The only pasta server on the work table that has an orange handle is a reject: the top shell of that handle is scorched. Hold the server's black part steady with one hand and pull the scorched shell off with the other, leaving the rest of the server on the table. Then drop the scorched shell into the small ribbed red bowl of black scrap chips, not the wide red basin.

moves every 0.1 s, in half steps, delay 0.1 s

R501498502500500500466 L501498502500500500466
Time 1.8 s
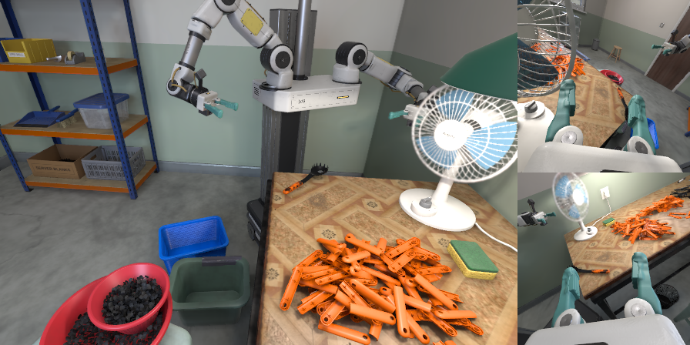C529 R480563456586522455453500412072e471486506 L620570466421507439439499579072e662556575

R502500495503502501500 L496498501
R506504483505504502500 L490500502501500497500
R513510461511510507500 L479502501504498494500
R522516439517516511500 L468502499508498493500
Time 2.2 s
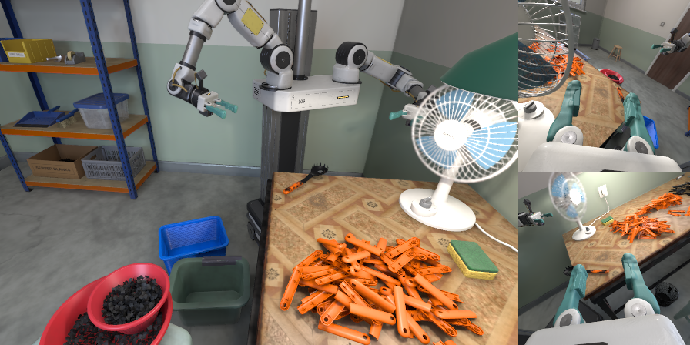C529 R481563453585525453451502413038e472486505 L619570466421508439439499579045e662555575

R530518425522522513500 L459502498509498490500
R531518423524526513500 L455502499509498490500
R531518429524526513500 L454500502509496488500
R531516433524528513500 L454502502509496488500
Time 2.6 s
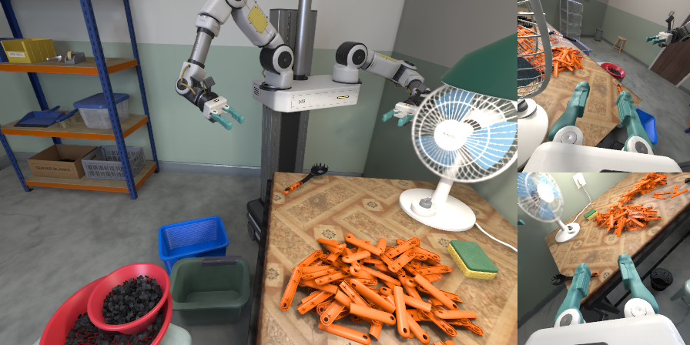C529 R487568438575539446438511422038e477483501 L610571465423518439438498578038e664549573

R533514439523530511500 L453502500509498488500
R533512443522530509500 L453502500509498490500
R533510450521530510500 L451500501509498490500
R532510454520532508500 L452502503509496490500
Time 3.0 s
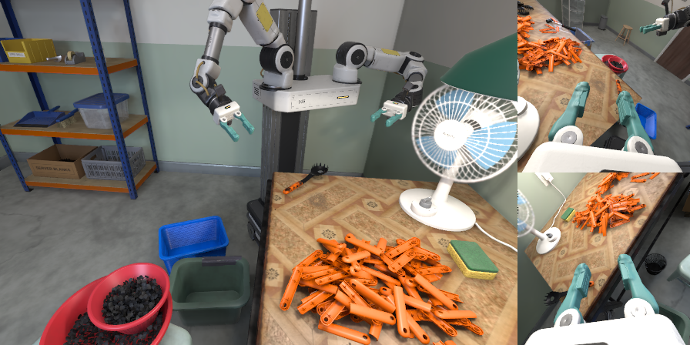C529 R493571425560553441424518438038e484480496 L600571465426528439436498577038e667540568

R533508462520532508500 L454502502509496488500
R531508469519532506500 L454502502509496488500
R530506476519534506500 L453500500509498488500
R532506482518534504500 L454502502509498490500
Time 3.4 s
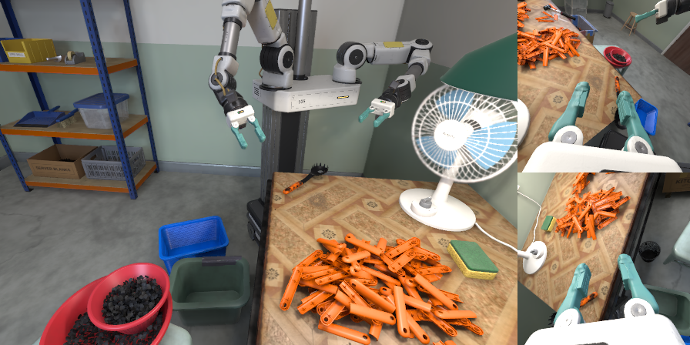C529 R500573417544564437411521460038e492478494 L590572465430538439434498575038e667527559

R532504488518534504500e526488501 L454502502509498490500
R532504495518532504500 L454502502509498488500
R530504500517532505500 L453502500509496488500
R530504506517532505500 L453502500509496490500
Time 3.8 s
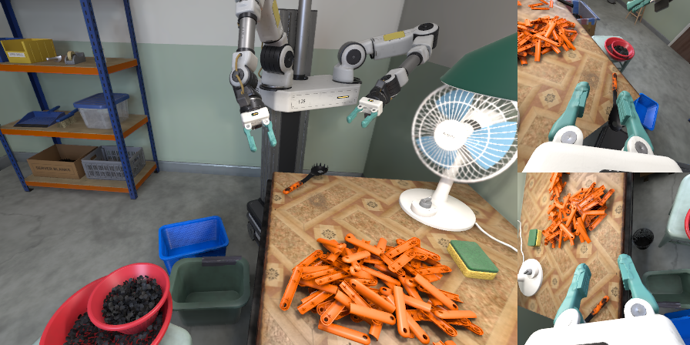C529 R507575414527574438404523485038e497475494 L581573464434547441432498574038e663513547

R532504512516534503500 L454500502509496490500
R531502516516534503500 L454502502510498488500e435428445
R530504525517532505500 L454502502510498488500e426432448
R529502528517532505500 L453502500509498488500
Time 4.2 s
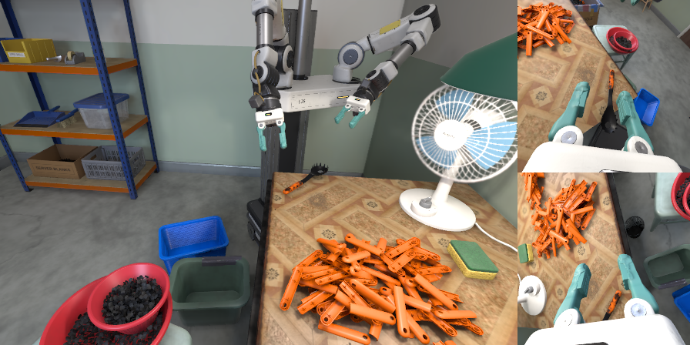C529 R513576417511581443403521511038e505472495 L571574464440556444431498572038e652499535

R529502534516534503500 L454502502509496488500
R529500538516534503500 L454502502510496488500
R527500545515534505500 L454502502511496490500
R527498550515534507500 L454500502510498488500
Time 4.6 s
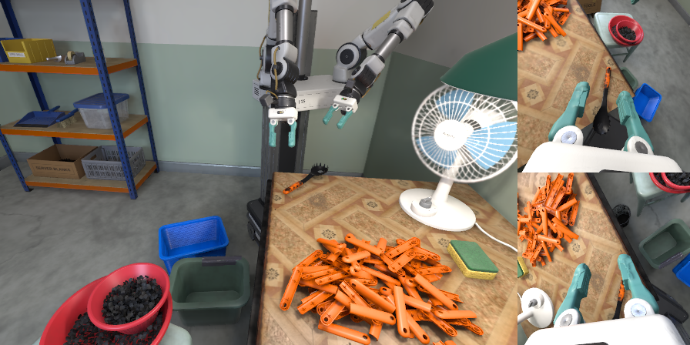C529 R519577424496587452408516536038e518470497 L561575464446565446429499570038e636487526

R526498554515532507500 L456500501510498488500
R524496559515532507500 L454500502510498488500
R521496558515530507500 L458500502507496491500
R520496554514526508500 L463498503504498494500
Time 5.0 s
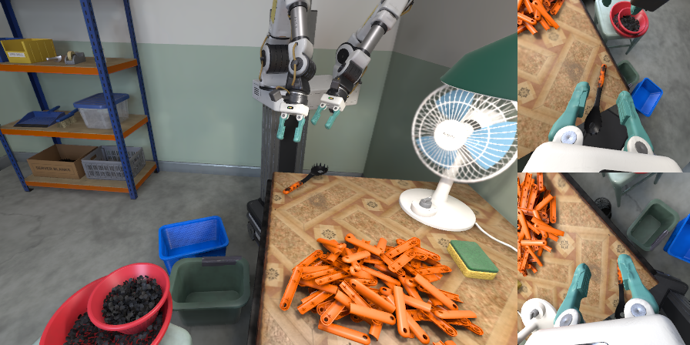C529 R524576435482591464419507558038e524468502 L551575464452573451428499569038e618480523

R515498541510520505500 L473498501
R508498529506514504500 L484498502
R504498516 L492500503
R503498508503502501500
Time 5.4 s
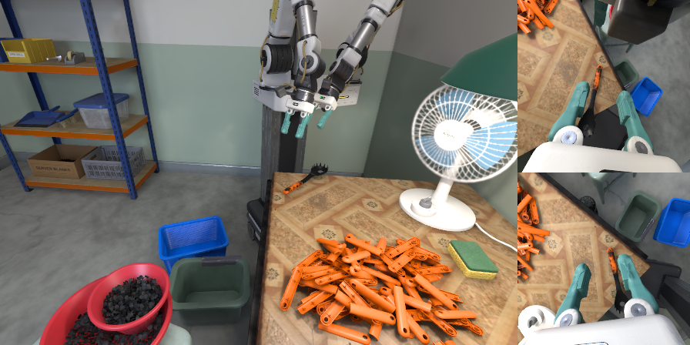C529 R527576443475593472427501568038e526467505 L546575464454574451427500569038e610478522

L499498503
R501498502500500500500
hold
hold
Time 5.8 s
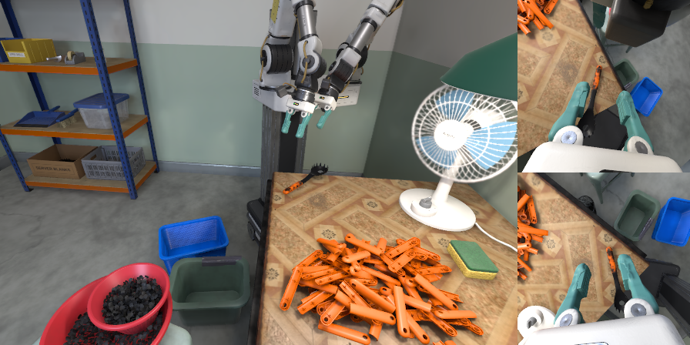C529 R527576443474593473427500568038e526467505 L546575464454574451427500569038e609478522

hold
hold
L501498504
R499498504
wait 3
R501500502 L501500502
R501508502e503512501 L501508502e494508502
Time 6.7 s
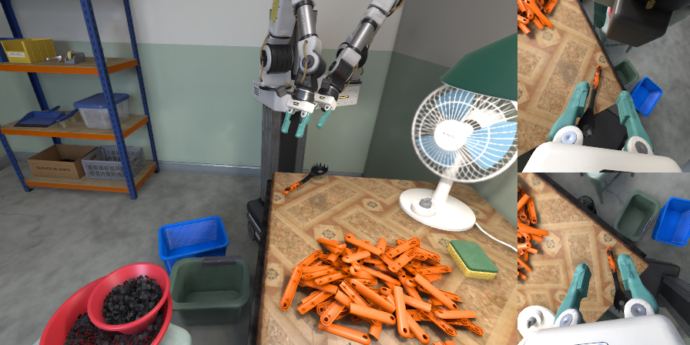C529 R527576443474593473427500568038e526467505 L546575464454574451427500569038e609478522

R501520502e503524501 L501520502e494520502
R501532502e501536502 L499532503e497534503
R501542502e501542497 L501542502e499542498
R501550502e504546492 L501552502e502550493
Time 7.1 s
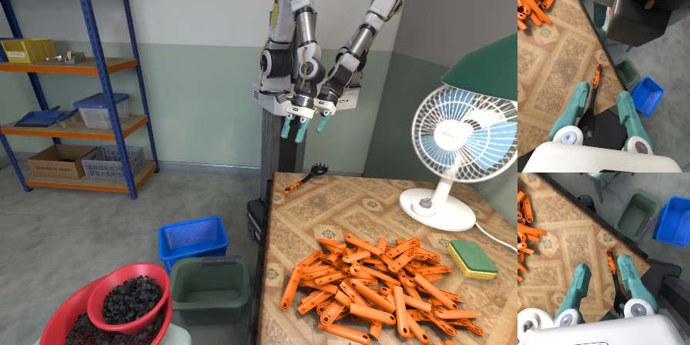C529 R527581443474593473427500568038e526471505 L546581464454574451427500569038e609482523

R501548502e504546494 L501550502e502548493
R501546502e503544497 L501546502e501546497
R501542504e501544497 L501542504e502544499
R501538504e498542501 L501538504e501542502
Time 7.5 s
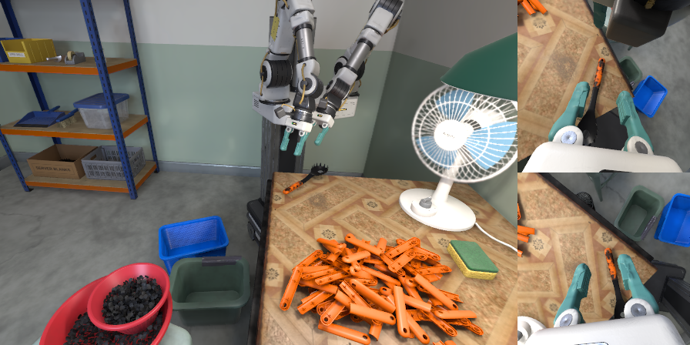C529 R527593443474593473427500568038e527483504 L546592464454574451427500569038e609494521

R501538502e498542501 L501540502e500542500
R501542502e501544497 L501542502e499544498
R501540502e500542500 L501540502e500542500
R501540502e500542500 L501540502e500542500
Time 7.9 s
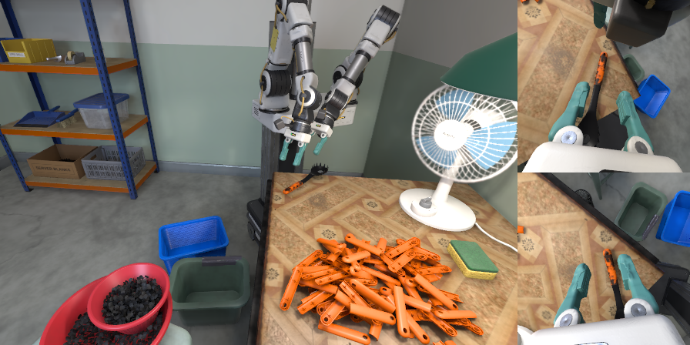C529 R527601443474593473427500568038e527490504 L546600464454574451427500569038e609501521

R501538502e499542503 L499538503e501540502
R501542502e502544499 L499542503e500544500
R501542502e500544500 L501542502e500544500
R501540502e500542500 L501540502e500542500
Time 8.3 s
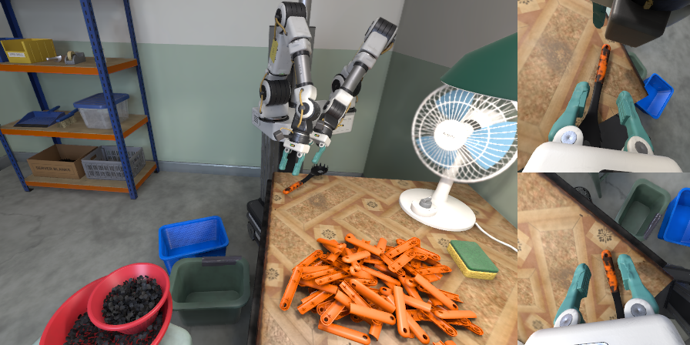C529 R527610443474593473427500568038e527499504 L546609464454574451427500569038e609510521

R499540503e500542500 L501540502e500542500
R499540503e500542500 L501540502e500542500
R501538502e500542500 L501540502e500542500
R501538502e500542500 L501538502e500542500
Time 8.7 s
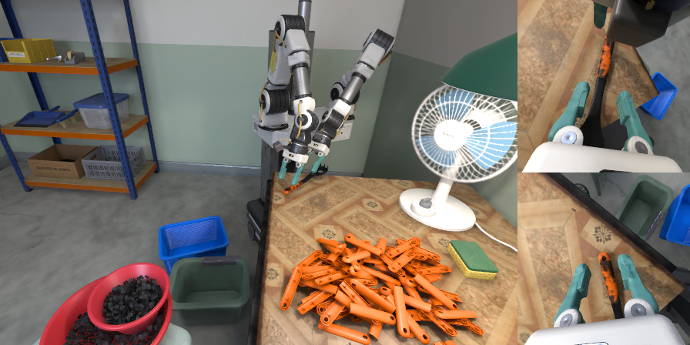C529 R527619443474593473427500568038e527508504 L546618464454574451427500569038e609519521

R501534502e499540503 L501536502e499538504
R501526502e495538508 L501526502e498534511
R501516502e495526508 L501516502e499522509
L501504502e499508504
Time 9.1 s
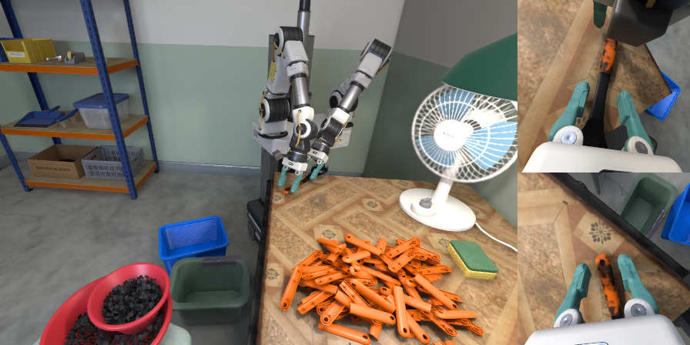C529 R527626443475593473427500568038e526517506 L546625464454574451427500569038e609527523

Le499500498
hold
hold
hold
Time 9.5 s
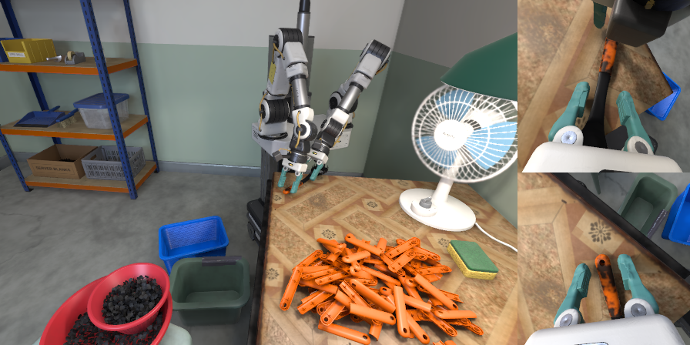C529 R527626443474593473427500568038e526517506 L546625464454574451427500569038e608527523

R501500502
R502504499 L503498501499498498500
R502508499
R501510502 L502504499
R501510502 L500508500
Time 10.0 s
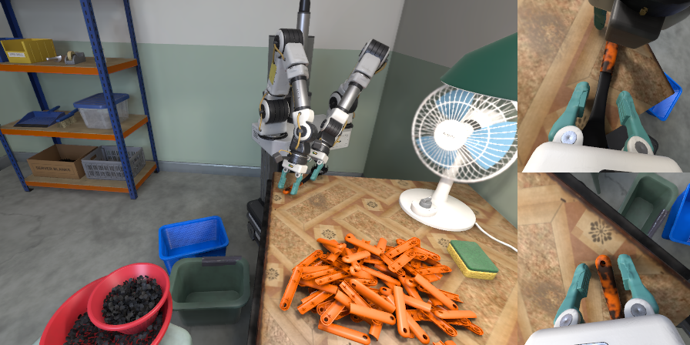C529 R527627443474593473427500568038e526518505 L546625464455574451427500568038e608527523

R501510502 L501510502
R501510502 L501510502
R501498502 L501496502
L500490500
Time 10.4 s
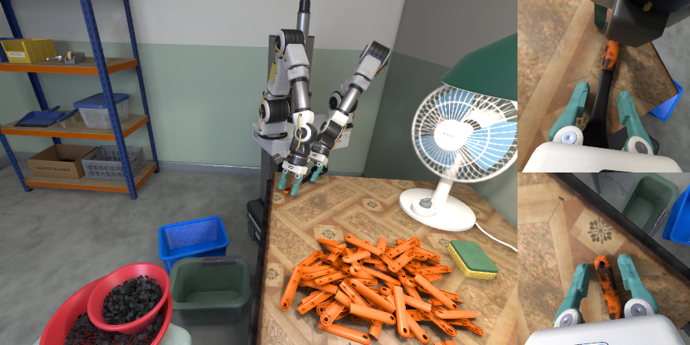C529 R527628443474593473427500568038e527518504 L546627464455574451427500568038e608528522

hold
hold
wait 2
R501496502 L501502502
R501494502500500500462 L501506502500500500462
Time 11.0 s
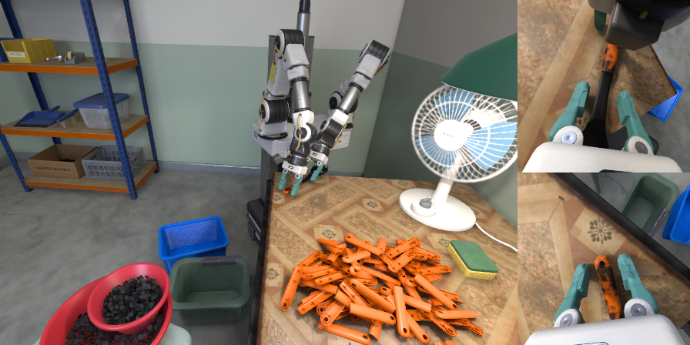C529 R527628443474593473427500568038e527518504 L546626464455574451427500568038e608528522

hold
hold
hold
hold
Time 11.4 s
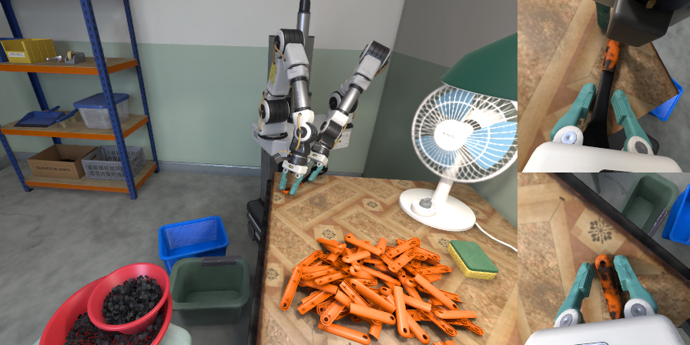C529 R527628443474593473427500568019e527518504 L546627464455575451427500568022e608528522

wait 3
L501506504
L501512504
R501494502 L502518506
R501490502 L502522506
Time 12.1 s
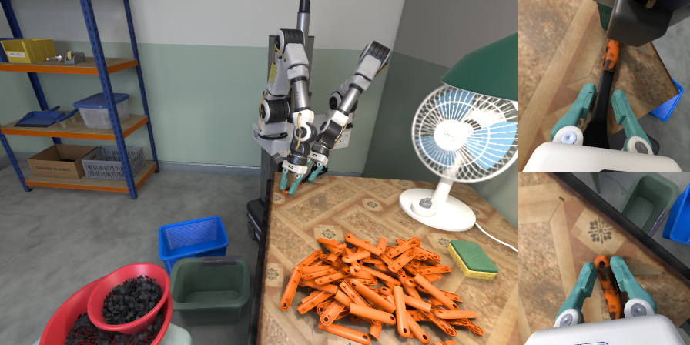C529 R527628443475593473427500569019e527518504 L546627464455574450427501568021e608528521

R501482502
R501474502
R500472500
R499470498
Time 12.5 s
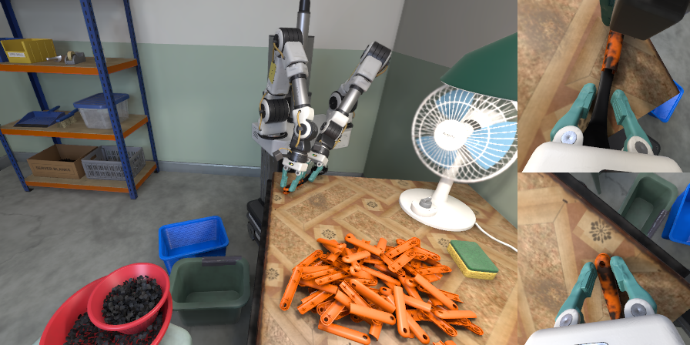C529 R527624444474593473427500568018e525517507 L546627464454573450427501568021e609529521

R500472500
R502476499
R502486499
hold
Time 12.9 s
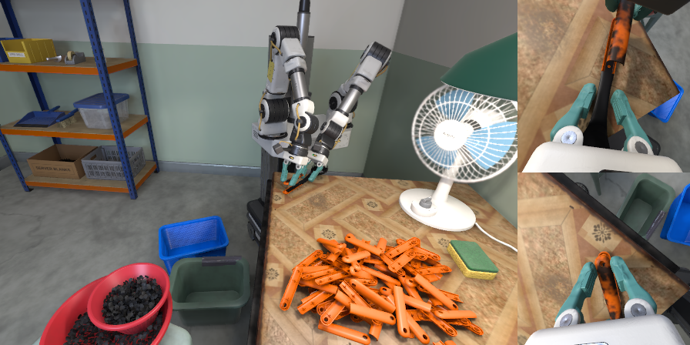C529 R527619444475593473427500568018e524516510 L546627464454573450427501568021e609529521

hold
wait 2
R499500498
R499500496
hold
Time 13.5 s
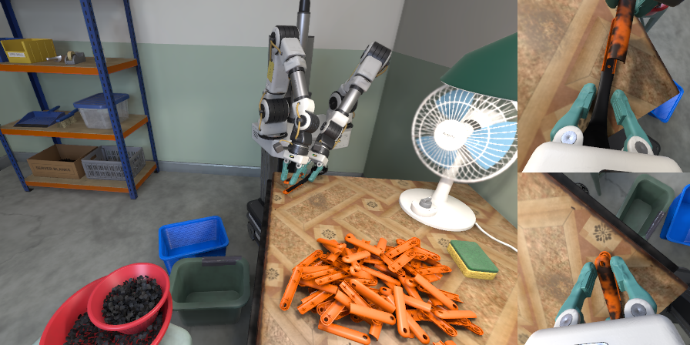C529 R527619443474593473427500568018e523516510 L546627464454573450427501568021e609529521

hold
hold
R491492493 L501510502504500499517
R475486484 L499500503
R447476471495498504500 L499498503
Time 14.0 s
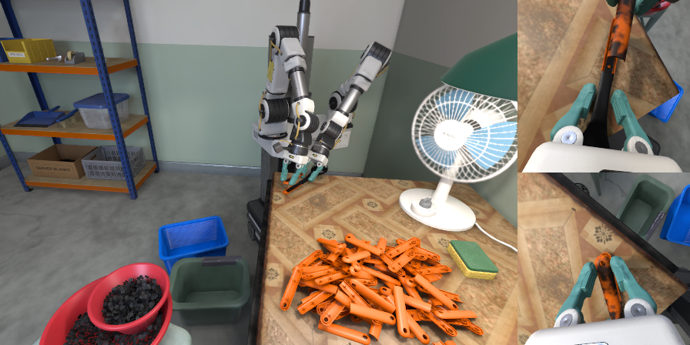C529 R526618442475593473427500568018e523516511 L546627464454574450427501568021e609529521

R423470458492496507500 L498496501
R407470449488498509500
R402476447489498510500 L501498502
R401482445489496510500
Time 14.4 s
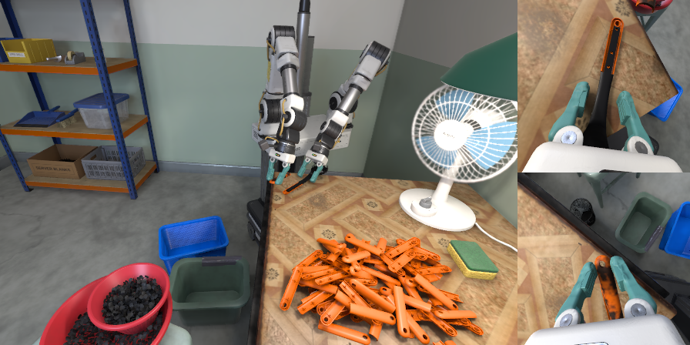C529 R510613433471590467426501567018e520516509 L546627464455574451427500568038e608528522

R401486445488496509500 L501498502
R398492443488498509500 L504486505
R397496444488498509500 L507468508
R398500443489498510500 L512440515
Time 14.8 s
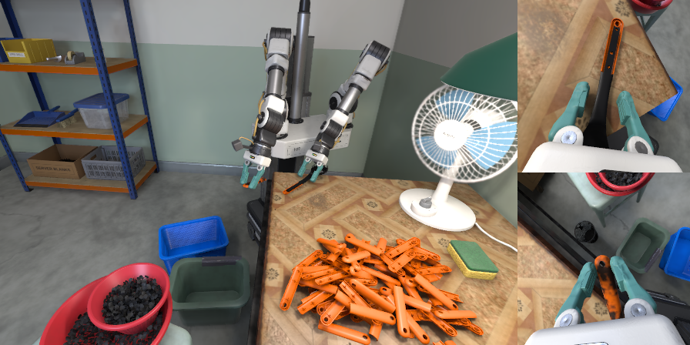C529 R492611422467586462424501566018e518518503 L546626464455574451427500568038e608527523

R402502447488496509500 L516416522500500500533
R413504453490496508500 L518414525
R421506459492498507500 L515420524
R438506463491498505500 L514436520
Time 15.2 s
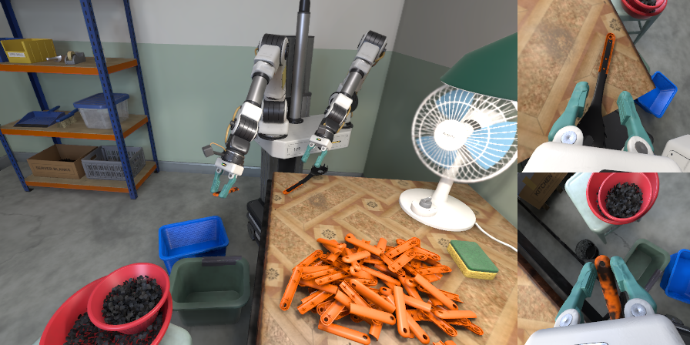C529 R469612410463581455423500564018e511524491 L550609468455575451426501568057e609517543

R465502481e496516478 L509466512
Re516508486
hold
R500500500501500502508e519504489 L501496504
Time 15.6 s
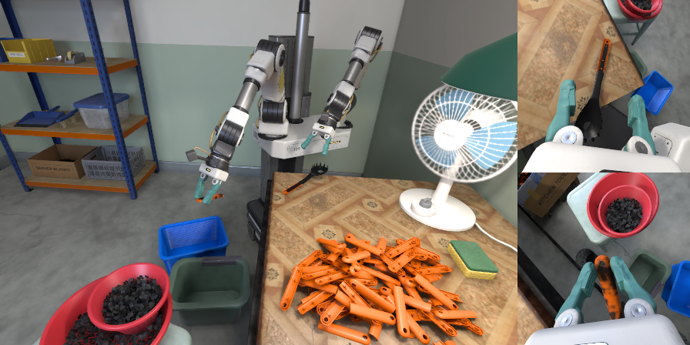C529 R463613406462579452422501563018e511526488 L551603470455575451426500568071e609516547

R479504490499500503500e503514480 L503474509
R458508477495500504500 L510452516e512494545
R443510472495498504500 L514442520e525496551
R431514463493498505500 L516428526
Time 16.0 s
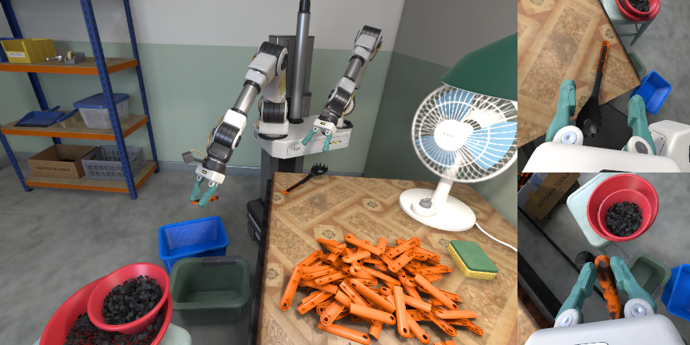C529 R458614403461578452422500563019e511528485 L552598471455575451427500568071e610515552

R417520454489498506500e431548468 L518410532
R409530448488498509500e423562469 L520406531
R405534450488496509500e421572471 L517416528
R407540451488496509500 L513438523
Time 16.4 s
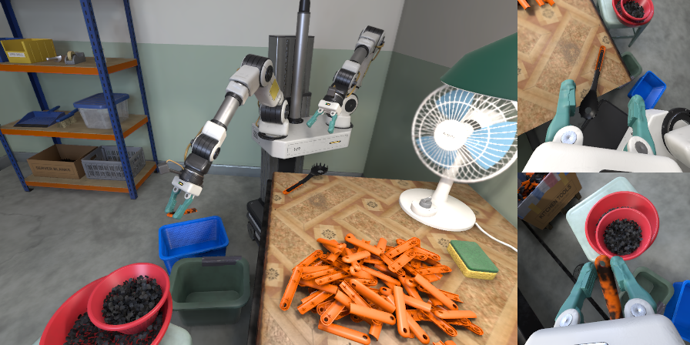C529 R442619394458574447422500562019e498538478 L555581477455574451426501568071e618517565

R409546450488496509500 L508458516
R416554452488496509500 L505478509
R420560455486498509500
R429564462486498509500
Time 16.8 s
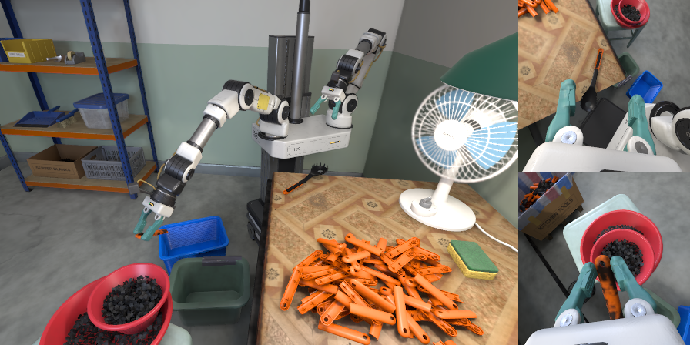C529 R422630382456567441420500559019e481564472 L557572480455575451427500568071e623519571

R444560469488496509500
R481544465489492506500
R489526481491496505500e517628500
R476518511495504504500e520592501
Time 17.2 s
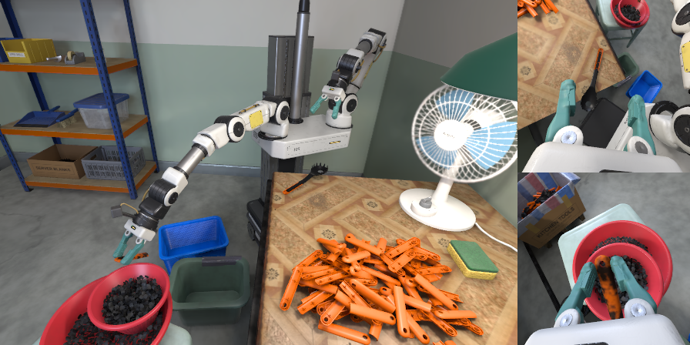C529 R413641374456562435417500556019e478586471 L557572480455575451427500568071e623519571

R475510524e508546505
R488502515500504500500e503512501 Le505500496
hold
hold
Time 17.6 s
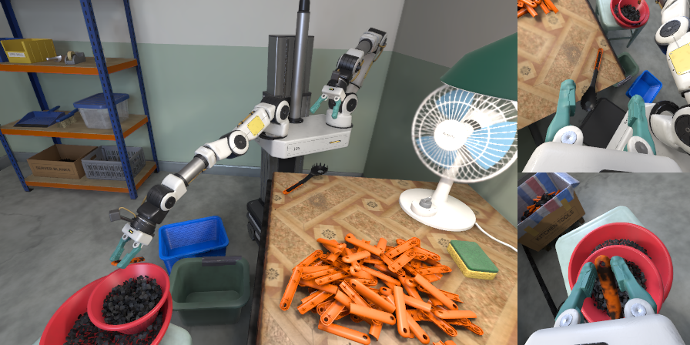C529 R410644376453560435419500558019e480598472 L557572480455575451427500568071e623518570

hold
R501496504
hold
R501500504 L501502504
